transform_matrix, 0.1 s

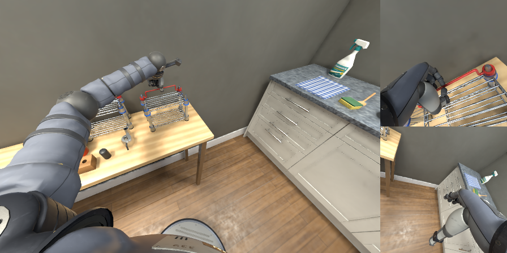R 330 -450 321, 0 0 -100, 99 14 0, 96, tips 15 -12 123, 21 106 124, 4 106 125, -13 107 122, -28 104 102. L 704 333 185, 2 0 -100, -73 -68 -1, 0, tips 18 -35 106, 19 -54 108, 7 -45 64, -10 -42 58, -22 -41 52. Camera 127 18 576, 66 16 -74, 24 -97 0
right matrix: -0.143 0.990 0.003 0.330 0.990 0.142 0.004 -0.450 0.003 0.004 -1.000 0.321; gripper: 0.096; thumb: 0.015 -0.012 0.123; index: 0.021 0.106 0.124; middle: 0.004 0.106 0.125; ring: -0.013 0.107 0.122; little: -0.028 0.104 0.102
left matrix: 0.680 -0.733 0.018 0.704 -0.733 -0.681 -0.001 0.333 0.013 -0.013 -1.000 0.185; gripper: 0.000; thumb: 0.018 -0.035 0.106; index: 0.019 -0.054 0.108; middle: 0.007 -0.045 0.064; ring: -0.010 -0.042 0.058; little: -0.022 -0.041 0.052

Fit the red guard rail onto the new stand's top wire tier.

right matrix: -0.143 0.990 0.003 0.330 0.990 0.143 0.004 -0.450 0.003 0.003 -1.000 0.321
left matrix: 0.680 -0.733 0.018 0.703 -0.733 -0.680 -0.001 0.333 0.013 -0.013 -1.000 0.185; gripper: 0.005; thumb: 0.018 -0.031 0.106; index: 0.018 -0.057 0.107; ring: -0.011 -0.042 0.057; little: -0.021 -0.040 0.052
